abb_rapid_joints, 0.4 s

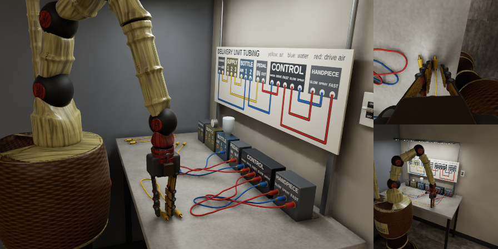R joints 43 13 39 110 -1 17 41, 336 -291 28, 0 -1 -100, -99 -11 0, 24. Torso joints 257. Base. Camera 128 -1084 516, 32 91 -26, 94 -33 2
MoveAbsJ [43.5,13.3,39.3,110.0,-0.9,17.0,41.1], vmax, fine, tool0;
g_MoveTo 24.4;
Set_torso [257.5];
Set_base [0.0,0.0,0.0];

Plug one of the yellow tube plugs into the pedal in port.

MoveAbsJ [43.5,14.0,39.7,109.6,-0.7,16.1,40.9], vmax, fine, tool0;
